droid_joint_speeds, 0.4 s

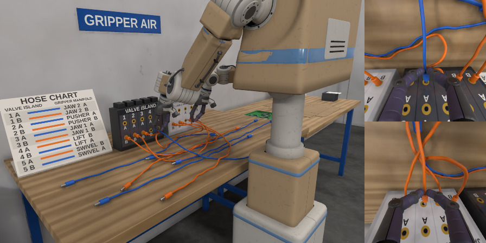R joints 39 -1 -31 59 -38 -68 -22, 527 -95 78, 36 10 -93, -1 99 11, 3, tips 0 -10 146, 0 9 147. L joints 37 1 -29 64 -34 -75 -29, 526 138 79, 36 0 -93, -1 100 0, 2, tips 0 10 148, 0 -9 149. Torso joints 664. Base. Camera -351 815 416, 70 -66 -27, -69 -72 -3

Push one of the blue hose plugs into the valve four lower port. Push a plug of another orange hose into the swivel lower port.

[0.03, 0.02, -0.07, -0.03, -0.06, 0.05, 0.11, 1.00, 0.000, 0.000, 0.000, 0.000, 0.000, 0.000, 0.02, 0.02, -0.04, -0.03, -0.05, 0.04, 0.08, 1.00, 0.000, 0.000, 0.000, 0.000, 0.000, 0.000, -0.005, 0.000, 0.000, 0.000]
